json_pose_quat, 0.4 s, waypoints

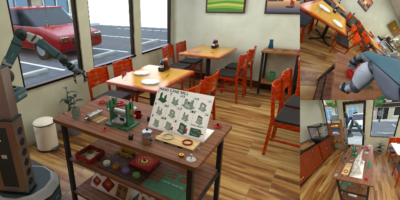R 370 -455 196, -1 -1 -100, 55 -83 0, 55, tips 15 12 124, 24 82 125, 6 82 125. Base. Camera -1768 -1362 878, 92 13 -36, 13 -99 -2
{"arm": {"position": [0.370, -0.455, 0.196], "rotation": [0.001, 0.958, 0.288, -0.005], "gripper": 0.055, "thumb": [0.015, 0.012, 0.124], "index": [0.024, 0.082, 0.125], "middle": [0.006, 0.082, 0.125]}, "base": [0.000, 0.000, 0.000]}

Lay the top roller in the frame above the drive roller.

{"arm": {"position": [0.370, -0.455, 0.195], "rotation": [0.001, 0.958, 0.288, -0.006], "thumb": [0.015, 0.011, 0.124], "middle": [0.006, 0.081, 0.125]}, "base": [0.119, -0.013, -0.220]}
